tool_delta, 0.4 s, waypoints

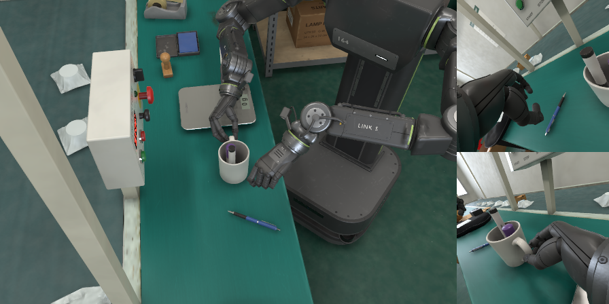R -1 963 756, 37 57 -73, -89 0 -45, 8, tips 13 27 104, 18 47 106, 3 48 105, -11 41 103, -23 43 92. L 73 893 568, -17 97 -15, 79 22 58, 13, tips 14 -22 90, 14 -58 91, 6 -36 63, -8 -34 56, -18 -33 50. Camera 1025, -1 81 59, 100 1 0

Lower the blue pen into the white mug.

R500500500500500500492t503517494i499489496m500494497r500501500l500500500 L450509559494538453501t500500500i500500500m500500500r500500500l501500500
